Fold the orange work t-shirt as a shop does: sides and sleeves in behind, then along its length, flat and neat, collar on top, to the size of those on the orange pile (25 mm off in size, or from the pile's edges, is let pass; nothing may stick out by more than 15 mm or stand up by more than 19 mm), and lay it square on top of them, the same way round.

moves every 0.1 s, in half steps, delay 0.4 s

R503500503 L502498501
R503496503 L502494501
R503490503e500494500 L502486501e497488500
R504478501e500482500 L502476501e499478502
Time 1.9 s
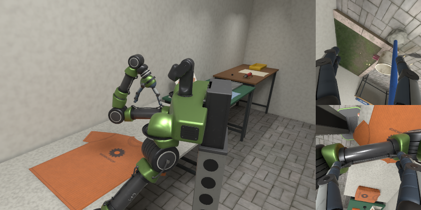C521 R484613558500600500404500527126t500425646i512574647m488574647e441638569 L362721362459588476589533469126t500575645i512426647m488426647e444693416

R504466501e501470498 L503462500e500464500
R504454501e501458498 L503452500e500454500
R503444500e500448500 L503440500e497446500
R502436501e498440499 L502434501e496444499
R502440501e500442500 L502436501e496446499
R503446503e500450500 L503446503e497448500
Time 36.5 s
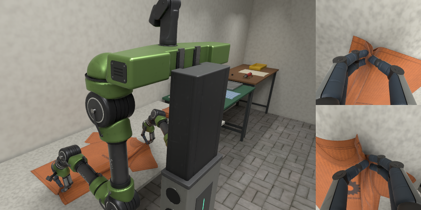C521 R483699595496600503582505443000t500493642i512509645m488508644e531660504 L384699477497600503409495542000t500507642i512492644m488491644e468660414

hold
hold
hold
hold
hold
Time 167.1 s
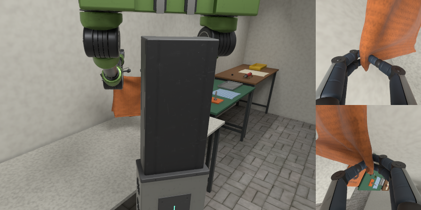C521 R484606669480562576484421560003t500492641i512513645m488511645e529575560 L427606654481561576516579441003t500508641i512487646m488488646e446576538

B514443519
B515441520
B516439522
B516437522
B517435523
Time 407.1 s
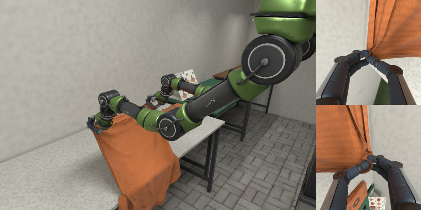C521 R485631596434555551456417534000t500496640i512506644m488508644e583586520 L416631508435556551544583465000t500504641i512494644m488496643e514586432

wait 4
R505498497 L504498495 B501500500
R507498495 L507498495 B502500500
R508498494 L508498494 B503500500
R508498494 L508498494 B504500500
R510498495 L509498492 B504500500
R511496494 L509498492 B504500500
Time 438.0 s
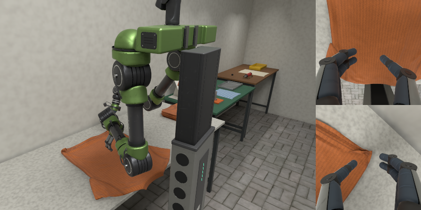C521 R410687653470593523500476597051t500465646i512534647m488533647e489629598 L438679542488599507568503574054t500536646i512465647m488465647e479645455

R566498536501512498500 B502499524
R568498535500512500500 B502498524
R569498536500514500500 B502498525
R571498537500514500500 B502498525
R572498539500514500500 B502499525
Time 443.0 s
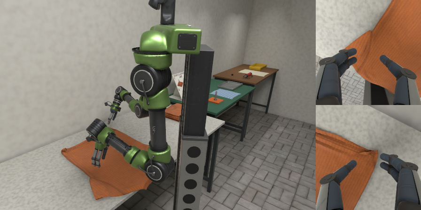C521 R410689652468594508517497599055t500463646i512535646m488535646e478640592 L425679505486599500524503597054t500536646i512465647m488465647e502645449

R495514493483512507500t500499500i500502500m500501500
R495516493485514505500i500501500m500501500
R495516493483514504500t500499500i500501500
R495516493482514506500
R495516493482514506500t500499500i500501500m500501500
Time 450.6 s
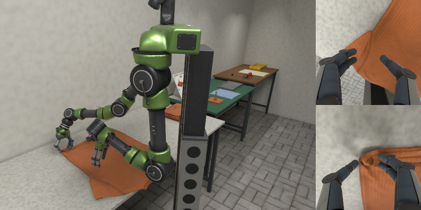C521 R347707576497600502562501578045t500468646i512531647m488531647e443629574 L425679505486599500524503597054t500536646i512465647m488465647e503645449

Rt500507499i500494499m500494499
Rt500502500i500497500m500497500
Rt500505499i500496499m500496499
Rt500502500i500498500m500498500
Rt500505499i500496499m500496499
Rt500513496i500489498m500489498
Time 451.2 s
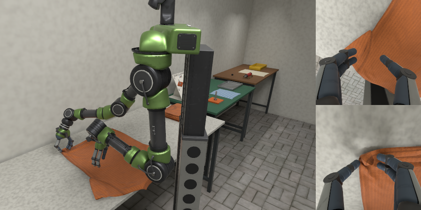C521 R348707575497600502562500578037t500473645i512527646m488527646e443629574 L425679505486599500524503597054t500536646i512465647m488465647e503645449

Rt500502500i500499500m500499500
Rt500507498i500494499m500494499
Rt500497502i500501501m500501501
Rt500505499i500495499m500495499
Rt500498502i500501501m500501501
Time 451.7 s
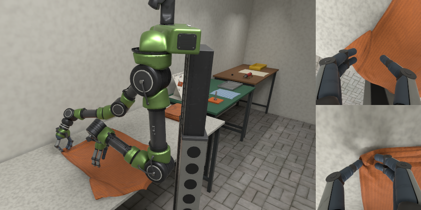C521 R348707575497600502562500578023t500481644i512520645m488520645e443629574 L425679505486599500524503597054t500536646i512465647m488465647e503645449

Rt500499502i500500501m500499501
Rt500501500i500499500m500499500
Rt500499501i500500501m500500501
Rt500506498i500496499m500496499
Rt500501501i500499501m500499501
Rt500503499i500497499m500497499
Rt500511496i500491497m500491497
Rt500519490i500484493m500484493
Rt500519490i500484494m500484494
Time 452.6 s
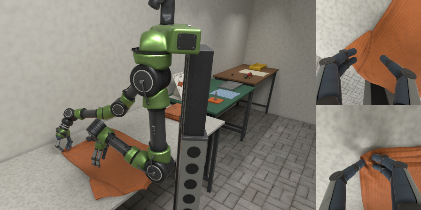C521 R348707575497600502562500578014t500484645i512516646m488516646e443629574 L425679505486599500524503597054t500536646i512465647m488465647e503645449

Rt500517490i500485493m500485493
Rt500517490i500483493m500487494
Rt500519488i500481491m500487493
Rt500519488m500487493
Rm500487493
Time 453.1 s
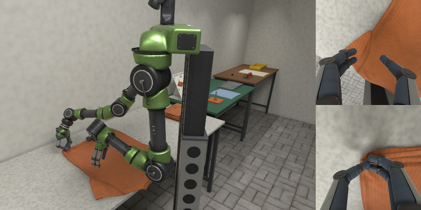C521 R348707575497600502562500578000t500496640i512508643m488504642e443629574 L425679505486599500524503597054t500536646i512465647m488465647e503645449

Rt500519488i500481490
hold
Rm500486493
hold
Ri500480490
Rt500519488
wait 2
R498492499500500503500
R494484500500500506500t500520488
R490476499499500510500
R487474500500500513500m500486492
R487474500501498514500t500520487i500479489
R486476498501498514500m500485492
R483482498500498516500
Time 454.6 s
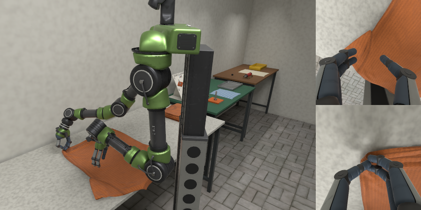C521 R347706575496600502562501578000t500498640i512507644m488501642e443630574 L425679505486599500524503597054t500536646i512465647m488465647e503645449

R480486499500500516500
R477490499500500516500
R476494498498498517500
R473498495497498516500
R471502494497498516500
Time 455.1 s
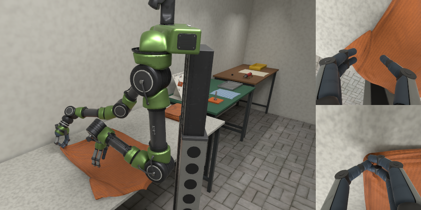C521 R344702575486599502561507579000t500499640i512507644m488501642e446631574 L425679505486599500524503597054t500536646i512465647m488465647e503645449

R470504495497498516500
R471506494497498516500
R474506493497496516500
R478508494498498514500
R481510494500498513500
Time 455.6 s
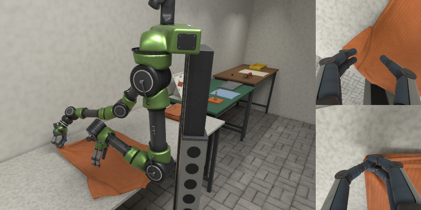C521 R337701575474597500559516579000t500499640i512507644m488501642e445631574 L425679505486599500524503597054t500536646i512465647m488465647e502645449

R485514495499498510500
R488520495499498507500
R493522496
R495516496499500504500
hold
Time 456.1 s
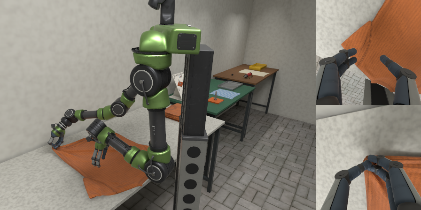C521 R332703574465594498556522580000t500499640i512507644m488501642e443629574 L425679505486599500524503597054t500536646i512465647m488465647e502645449

hold
R503498500500500500500
hold
hold
hold
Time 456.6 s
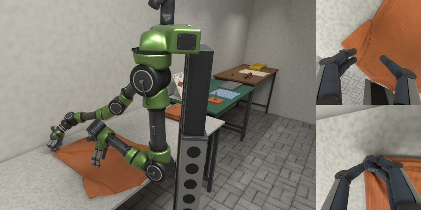C521 R330707573462592497554525580000t500499640i512507644m488501642e440627575 L425679505486599500524503597054t500536646i512465647m488465647e503645449

hold
Rt500518489i500481491m500487493
Rt500507497i500490496m500496498
Rt500490504i500504501m500510503
Rt500485505i500509502m500514504
Rt500483505i500510502
Rt500490503i500507502
Rt500497501i500502501
hold
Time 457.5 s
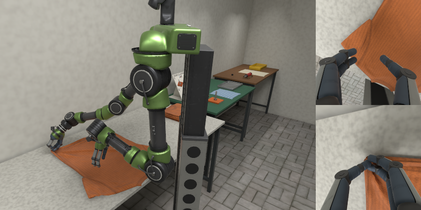C521 R330707573462592497554525580000t500497641i512508645m488504644e440627575 L425679505486599500524503597054t500536646i512465647m488465647e503645449

Rt500498500i500502500m500504500
hold
hold
hold
Rt500498500i500503500m500503500
hold
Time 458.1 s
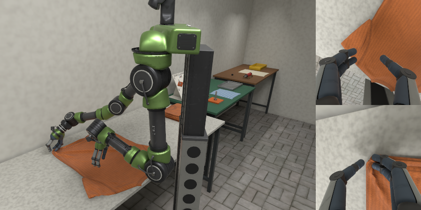C521 R330707573462592497554525580017t500482646i512517647m488516647e440627575 L425679505486599500524503597054t500536646i512465647m488465647e503645449

hold
hold
R503492500t500497499i500502499m500503500
R503484500
R503476500t500495500i500505500m500505500
R503472500
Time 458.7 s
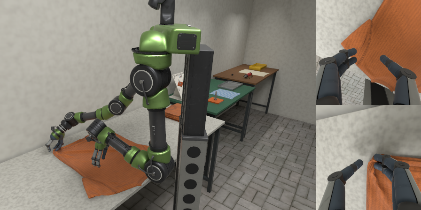C521 R330707573462592497554525580025t500479646i512521647m488520646e440627575 L425679505486599500524503597054t500536646i512465647m488465647e503645449

R503468500501500498500t500495500i500506500m500506500
R506470500503502497500i500504500m500504500
R510472501504502495500t500495500i500505500m500505500
R518474500507502492500
R527474502507502492500t500495500i500505500m500505500
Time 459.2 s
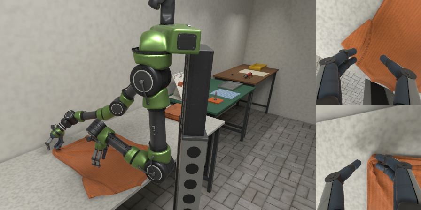C521 R330703573462592497554525580035t500474646i512525647m488525647e441628574 L425679505486599500524503597054t500536646i512465647m488465647e503645449

R533474505509504492500
R540480506509504492500t500495500i500505500m500505500
R540484506508504491500
R540490503508504491500t500496500i500504500m500504500
R536494502507502492500t500497500i500503500m500503500
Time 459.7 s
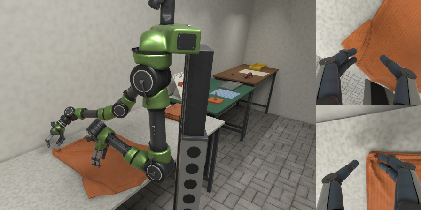C521 R333698574466594501556520580048t500467645i512532647m488532647e445631573 L425679505486599500524503597054t500536646i512465647m488465647e503645449

R536498502507502492500t500496500i500504500m500504500
R534500500505502491500
R534502500505502491500t500496500i500504500m500504500
R533504499504502493500
R533506499504502493500t500497500i500504500m500504500
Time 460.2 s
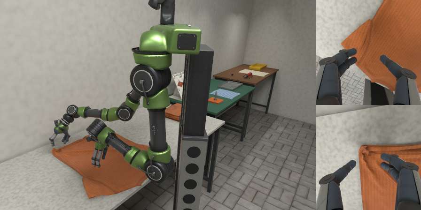C521 R341695575471596507559512580058t500462645i512537647m488537647e452635572 L425679505486599500524503597054t500536646i512465647m488465647e502645449

R531508498504502493500
R524506497504502495500
hold
hold
hold
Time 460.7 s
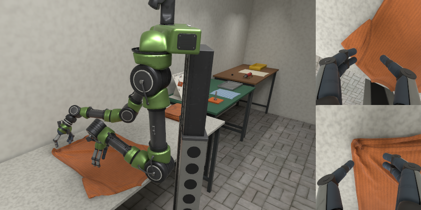C521 R347696575477597511561506579068t500457645i512542647m488542647e456637571 L425679505486599500524503597054t500536646i512465647m488465647e502645449

hold
L496502489500504500500t500499500i500501500m500501500
L491506477501508498500
L486510467500512497500
L485514463501514496500
L484518460500516497500t500499500i500501500
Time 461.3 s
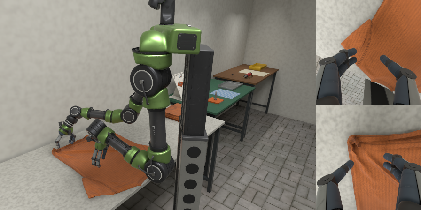C521 R350697574479597512561504579069t500456645i512543647m488543647e458638570 L425679505486599500524503597054t500536646i512465647m488465647e502645449

L484520460501516496500m500501500
L484522460501516496500t500495499i500503499m500504499
L486524461500518494500t500498500i500502500m500502500
L485528463498518496500t500496499i500504499m500504499
L486530464498520496500t500499500i500500501m500501500
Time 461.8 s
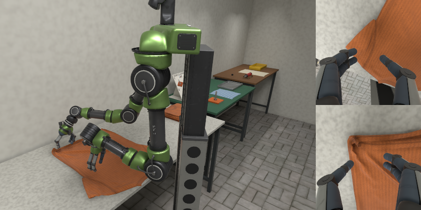C521 R350697574479597512561504579069t500456645i512543647m488543647e458638570 L422682498488599502533502594052t500535646i512466647m488466647e501645451

L488532468501520496500i500501500
L489532472501518496500
L491534477498516496500
L494536479495512496500
L494538482495510496500i500501500
